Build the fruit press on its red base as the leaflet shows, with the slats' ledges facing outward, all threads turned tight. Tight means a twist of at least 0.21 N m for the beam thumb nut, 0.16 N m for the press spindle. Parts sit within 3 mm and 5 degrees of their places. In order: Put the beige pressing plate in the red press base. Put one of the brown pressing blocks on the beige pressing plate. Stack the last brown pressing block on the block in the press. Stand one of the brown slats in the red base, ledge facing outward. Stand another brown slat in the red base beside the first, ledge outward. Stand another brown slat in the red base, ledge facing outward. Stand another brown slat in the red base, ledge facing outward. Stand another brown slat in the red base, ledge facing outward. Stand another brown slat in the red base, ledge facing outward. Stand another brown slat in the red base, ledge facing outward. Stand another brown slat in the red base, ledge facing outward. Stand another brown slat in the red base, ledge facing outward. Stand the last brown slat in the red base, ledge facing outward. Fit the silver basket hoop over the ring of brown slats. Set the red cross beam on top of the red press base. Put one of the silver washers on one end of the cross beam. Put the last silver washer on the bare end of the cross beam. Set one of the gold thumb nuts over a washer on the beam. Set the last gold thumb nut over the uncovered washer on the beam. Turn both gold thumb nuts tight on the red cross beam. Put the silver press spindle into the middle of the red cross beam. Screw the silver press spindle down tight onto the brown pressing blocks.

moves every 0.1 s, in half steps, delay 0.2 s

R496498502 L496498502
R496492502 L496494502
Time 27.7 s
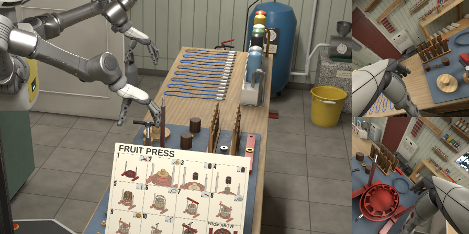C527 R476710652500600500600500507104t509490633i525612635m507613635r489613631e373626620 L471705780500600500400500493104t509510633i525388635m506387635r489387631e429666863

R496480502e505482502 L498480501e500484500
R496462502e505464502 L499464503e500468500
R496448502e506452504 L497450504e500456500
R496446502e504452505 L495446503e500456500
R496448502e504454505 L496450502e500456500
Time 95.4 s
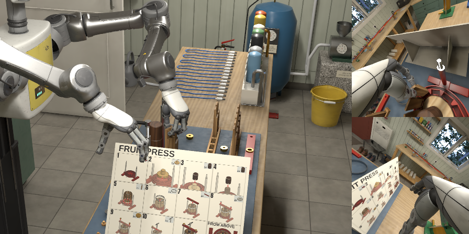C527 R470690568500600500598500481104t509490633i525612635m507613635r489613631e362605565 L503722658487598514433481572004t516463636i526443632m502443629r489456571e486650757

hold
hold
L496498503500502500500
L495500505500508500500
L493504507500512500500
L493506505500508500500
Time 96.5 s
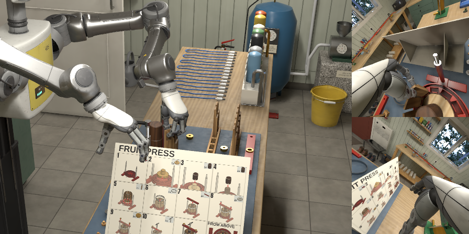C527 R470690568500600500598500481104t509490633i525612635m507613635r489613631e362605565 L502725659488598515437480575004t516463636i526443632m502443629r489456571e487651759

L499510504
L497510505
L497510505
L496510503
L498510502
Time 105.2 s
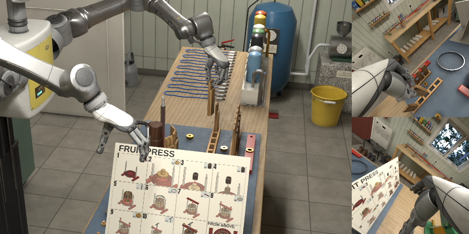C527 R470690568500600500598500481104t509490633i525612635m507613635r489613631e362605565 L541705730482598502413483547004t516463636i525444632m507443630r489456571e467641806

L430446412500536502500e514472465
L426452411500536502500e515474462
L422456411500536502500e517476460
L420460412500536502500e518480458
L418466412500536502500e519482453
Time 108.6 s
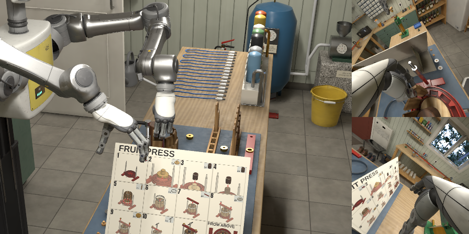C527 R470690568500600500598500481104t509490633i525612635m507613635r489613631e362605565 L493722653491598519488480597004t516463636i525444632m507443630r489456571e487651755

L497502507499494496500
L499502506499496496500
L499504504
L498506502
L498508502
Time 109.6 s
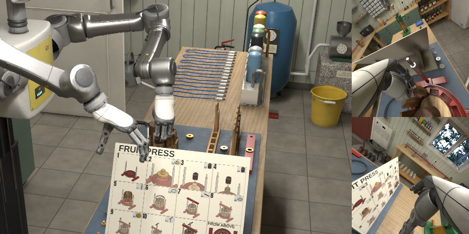C527 R470690568500600500598500481104t509490633i525612635m507613635r489613631e362605565 L493726654493598518485481597004t516463636i525444632m507443630r489456571e487653756

L499510504
L498510502
L496510503
L496508503
L498508502
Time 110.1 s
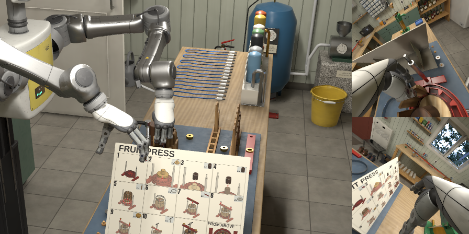C527 R470690568500600500598500481104t509490633i525612635m507613635r489613631e362605565 L493729654493598518485481597004t516463636i525444632m507443630r489456571e487655756

L499508504
hold
hold
hold
Lt499506499i500492500m500490501
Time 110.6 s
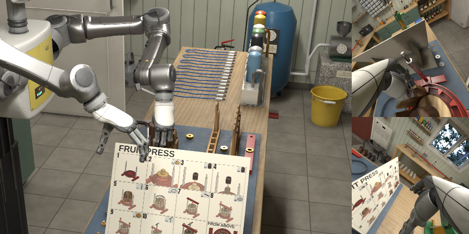C527 R470690568500600500598500481104t509490633i525612635m507613635r489613631e362605565 L493732654493598518485481597004t516463636i525444632m507443630r489456571e487656756

Lt498513498i499492500m500492499
Lt498512498i498492500m500492499
Lt498516498i499490501m500490502
Lt500503500i501494502m500495504
Lt500497500i502498502m500500503
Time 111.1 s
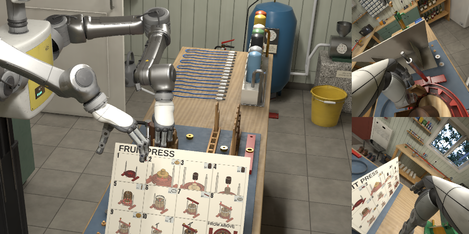C527 R470690568500600500598500481104t509490633i525612635m507613635r489613631e362605565 L493732654493598518485481597026t514475634i523434632m507433629r489456571e487656756

Lt501492501i501502501m500503502
Li500502502m500502503
hold
Lt500498500i500500501
hold
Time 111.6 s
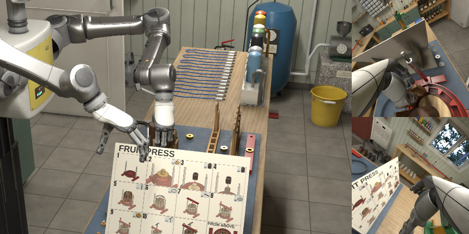C527 R470690568500600500598500481104t509490633i525612635m507613635r489613631e362605565 L493732654493598518485481597023t515471634i525432635m507432635r489456571e487656756

hold
L498476502
L501454504500498500500
L514434520499492496500e493454516
L528430541501484494500
L548446570502474489500
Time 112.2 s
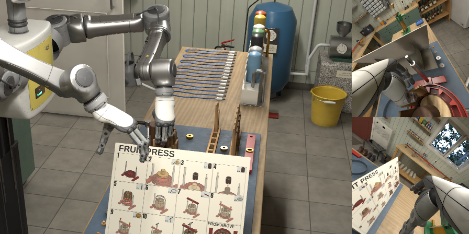C527 R470690568500600500598500481104t509490633i525612635m507613635r489613631e362605565 L494724656493598518482481597022t515470634i525432635m507432635r489456571e487651758

L558470591504466487500
L565486602504460487500
L561496606506458487500
L559502607509456484500e481492561
L555508605511452484500e482494552
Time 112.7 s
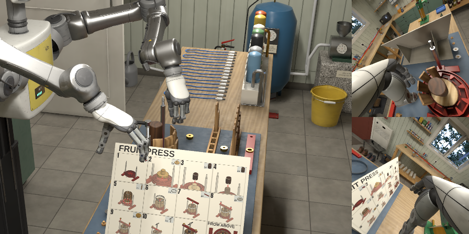C527 R470690568500600500598500481104t509490633i525612635m507613635r489613631e362605565 L510716678498598519452482586022t515470634i525432635m507432635r489456571e482645777

L555510605513450483500e484500544
L556516607513452485500e486506535
L556518607514452487500
L553520606516452489500
L554520608517454491500
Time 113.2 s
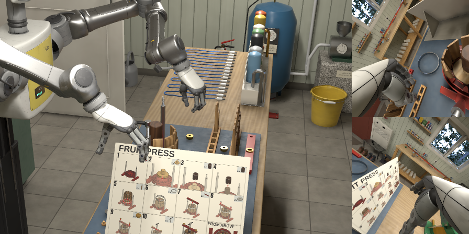C527 R470690568500600500598500481104t509490633i525612635m507613635r489613631e362606565 L525719706500596529418484555022t515470634i525432635m507432635r489456571e477645789

L553524606517458493500e496510513
L555526605515462493500e498514511
L555528605513466495500e498516511
L555530605509476496500e495520517
L553534604507486497500e492520522
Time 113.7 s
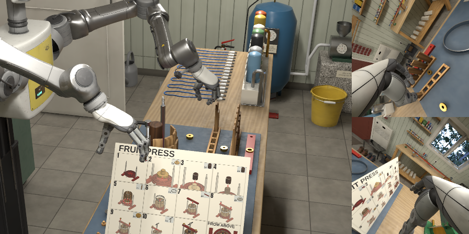C527 R470690568500600500598500481104t509490633i525612635m507613635r489613631e362605565 L539725734493591540403484518022t515470634i525432635m507432635r489456571e476648794

L549538596
L543546583
L529552555
L514556528
L503550507
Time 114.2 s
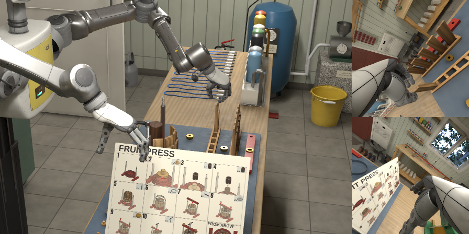C527 R470690568500600500598500481104t509490633i525612635m507613635r489613631e362605565 L551736757491590542402485511022t515470634i525432635m507432635r489456571e473654800

L500536500
L498518498
hold
hold
hold
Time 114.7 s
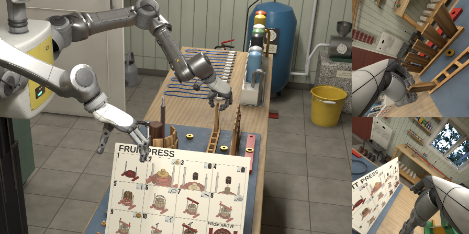C527 R470690568500600500598500481104t509490633i525612635m507613635r489613631e362605565 L552745758491590543402485512022t515470634i525432635m507432635r489456571e474659800

L498498500
hold
L498498498
L498498498
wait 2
Lt501492500i500508500m500507500
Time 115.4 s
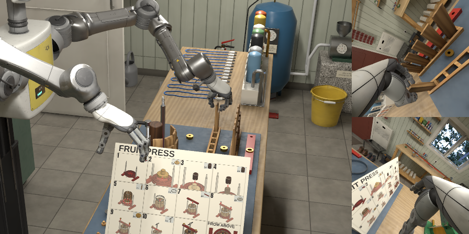C527 R470690568500600500598500481104t509490633i525612635m507613635r489613631e362605565 L552745757492590543402485512022t515470634i525432635m507432635r489456571e474659800

Lt504479497i499516494m499516492
Li498516494m499516492
Lt503484497i498513494m499514492
Lt505473492i497515493m499514491
Lt506469489m499514491
Lt507466486i498514493
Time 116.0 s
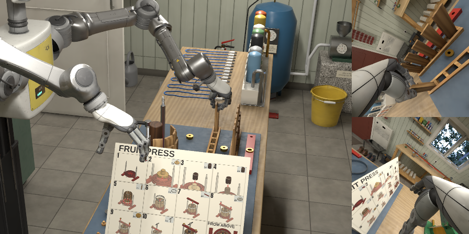C527 R470690568500600500598500481104t509490633i525612635m507613635r489613631e362605565 L552745757492590543402485512005t516463636i524442633m505443631r489456571e474659800

hold
hold
L498478500i498513493
L495454497e498470498
L485432476500508500500
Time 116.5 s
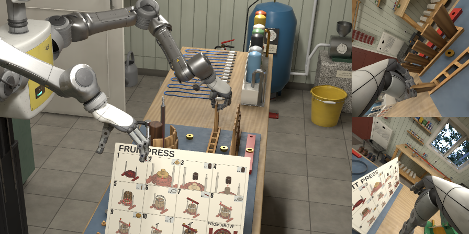C527 R470690568500600500598500481104t509490633i525612635m507613635r489613631e362605565 L552743757492590543402485512004t516463636i525443633m509442631r489456571e474659800

L472424450500516502500
L460422430500524502500
L453422417500530502500
L448428412500532502500e501458484
L446430411500534502500e501460484
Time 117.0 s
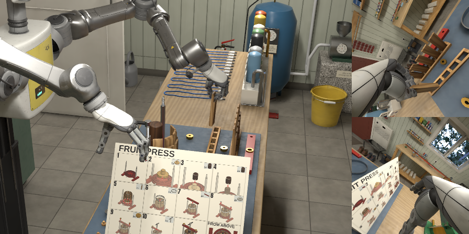C527 R470690568500600500598500481104t509490633i525612635m507613635r489613631e362605565 L545725744499590544405485528004t516463636i525443632m509442631r489456571e473648800

L444432411500538500500e500460482
L440434412498540500500e500462480
L436436413498540502500
L434438413500542502500
L434440413500544502500
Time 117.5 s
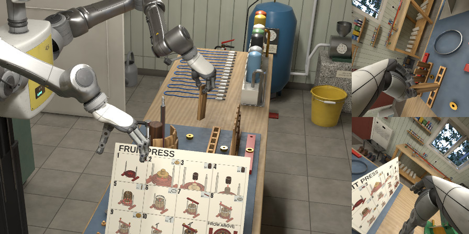C527 R470690568500600500598500481104t509490633i525612635m507613635r489613631e362605565 L531708721513590542420485558004t516463636i525443632m509442631r489456571e472637796

L432444413500544502500
L429446416500544502500e502464469
L425448417498546502500e501462465
L422450415498546500500e503468463
L418456416500546500500e505472460
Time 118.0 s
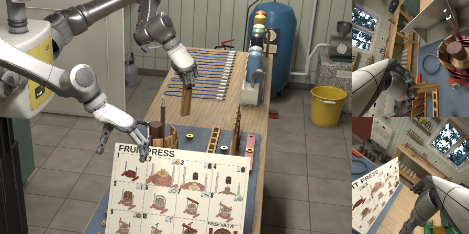C527 R470690568500600500598500481104t509490633i525612635m507613635r489613631e362605565 L514693698528590534449484585004t516463636i525443632m509442631r489456571e472628789

L417464418500546502500e506476456
L413470419498544502500e507478454
L409480422498544502500
L408494424500542500500
L409518430500542500500
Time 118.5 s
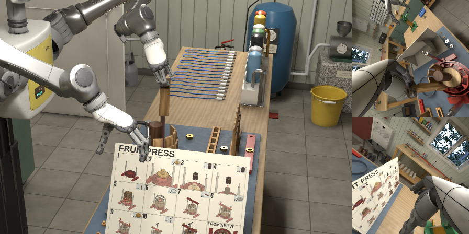C527 R470690568500600500598500481104t509490633i525612635m507613635r489613631e362605565 L492685675539590521487483598004t516463636i525443632m509442631r489456571e474621777

L416544437498540502500
L440576453498538502500
L467600466498536502500e536574464
L496608478498532500500e532582477
L514602487498526500500
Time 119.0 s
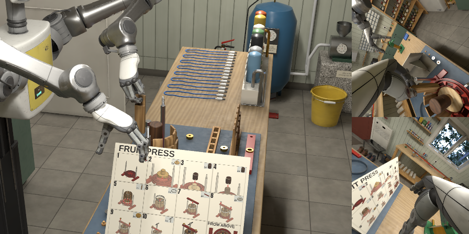C527 R470690567500600500598500481104t509490633i525612635m507613635r489613631e362605565 L475699659544590506522483596004t516463636i525443632m509442631r489456571e481630764

L521586494500522500500
L522570496500516500500
L514550497498510500500
L506534501498506500500
L502516502
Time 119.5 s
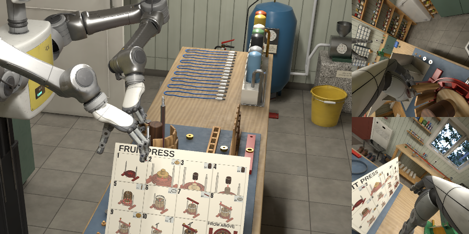C527 R470690568500600500598500481104t509490633i525612635m507613635r489613631e362605565 L480720656544590498539483591004t516463636i525443632m509442631r489456571e485647762

hold
hold
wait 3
L497498505
L497498507
hold
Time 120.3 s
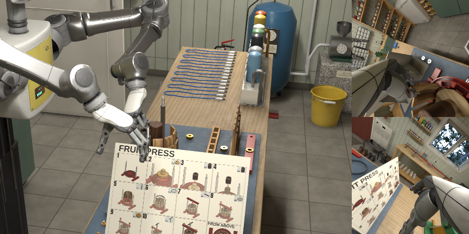C527 R470690568500600500598500481104t509490633i525612635m507613635r489613631e362605565 L480722656544590497540483590004t516463636i525443632m509442631r489456571e486649762

hold
hold
L498500502498502498500
L499502504496504499500
L499504506492506500500
L501506506492508500500
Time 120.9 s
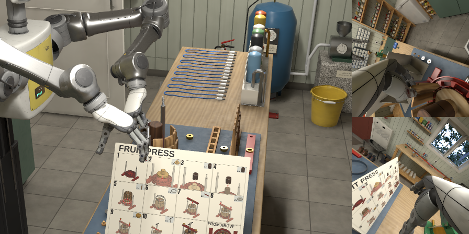C527 R470690568500600500598500481104t509490633i525612635m507613635r489613631e362605565 L480723656544589495541484590004t516463636i525443632m509442631r489456571e486650763

L501506506494506499500
L498506502
L498508500498502500500
L498508500
L498510502
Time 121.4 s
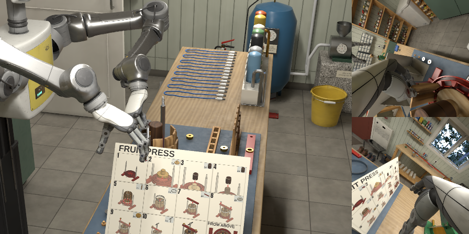C527 R470690568500600500598500481104t509490633i525612635m507613635r489613631e362605565 L481725656544589489545488589004t516463636i525443632m509442631r489456571e486654766

L499514504
L498498502
hold
hold
hold
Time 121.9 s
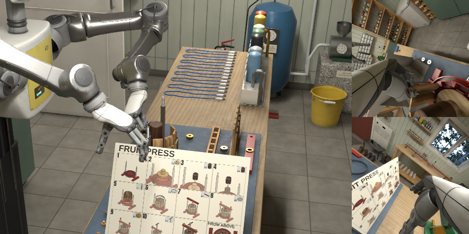C527 R470690568500600500598500481104t509490633i525612635m507613635r489613631e362605565 L481725656544589489545489589004t516463636i525444632m509442630r489456571e486654766

hold
hold
L496494503
L498490502
hold
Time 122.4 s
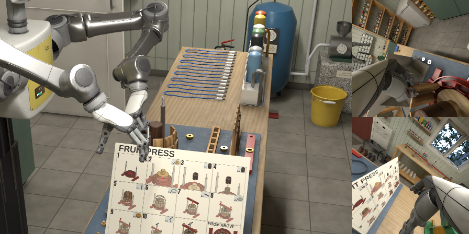C527 R470690568500600500598500481104t509490633i525612635m507613635r489613631e362605565 L480725656544589489545489589004t516463636i525444632m509442631r489456571e486654766

hold
L496496503
hold
hold
hold
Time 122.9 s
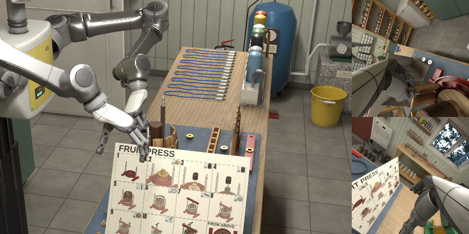C527 R470690568500600500598500481104t509490633i525612635m507613635r489613631e362605565 L480724656544589489545489589004t516463636i525444632m509442631r489456571e486653766

L498498502500496500500
L499498504500492498500
L497498505498490498500
L497496505498490498500
L497500505498492500500
L496504503500496500500
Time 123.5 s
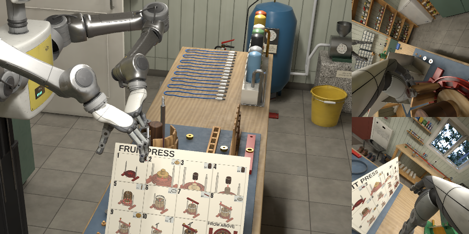C527 R470690568500600500598500481104t509490633i525612635m507613635r489613631e362605565 L481724656545589491539489591004t516463636i525444632m509442631r489456571e486655767

L498506502
L498508502
L498510502
L496510503
L497510505
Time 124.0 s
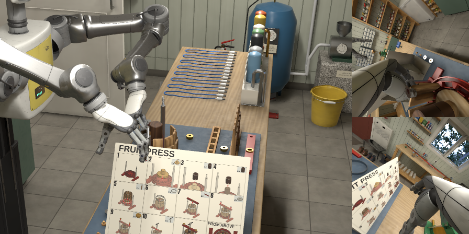C527 R470690568500600500598500481104t509490633i525612635m507613635r489613631e362605565 L481726656545589492537489592004t516463636i525444632m509442631r489456571e486657767

L499510504
L499510504
L498510502
L498510502
L498510502
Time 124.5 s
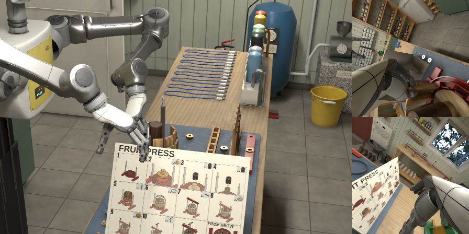C527 R470690568500600500598500481104t509490633i525612635m507613635r489613631e362605565 L481729657545589492537489592004t516463636i525444632m509442631r489456571e486660767

L498510502
L498510502
L498506502
L498502502
hold
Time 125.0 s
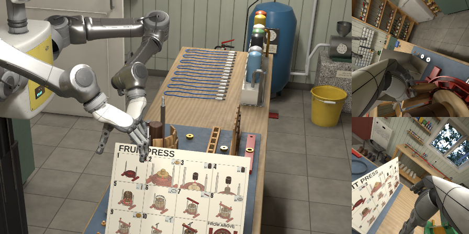C527 R470690568500600500598500481104t509490633i525612635m507613635r489613631e362605565 L481732657545589492537489592004t516463636i525444632m509442631r489456571e487663767

hold
Lt503484495i500497501m500499500
Lt498515498i499492500m501491500
Lt498512498i498492500m501492499
Lt498513498i497492500m501492499
Lt499509499i500491501m500493502
